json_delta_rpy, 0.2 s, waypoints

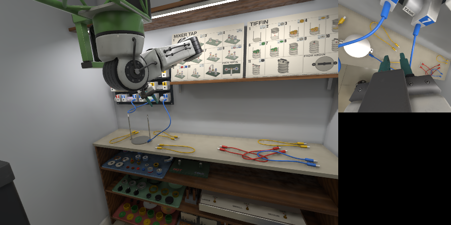R 803 147 284, 47 -21 -86, 43 -79 43, 30. Base. Camera -94 -295 476, 90 34 -26, 34 -94 -7

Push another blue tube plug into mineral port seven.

{"arm": {"position": {"x": -30.4, "y": 13.9, "z": -46.2}, "rotation": {"roll": -4.5, "pitch": 4.0, "yaw": 13.4}, "grip": 0.35}, "base": {"forward": 0.1, "left": 0.0, "turn_left": 0.0}}
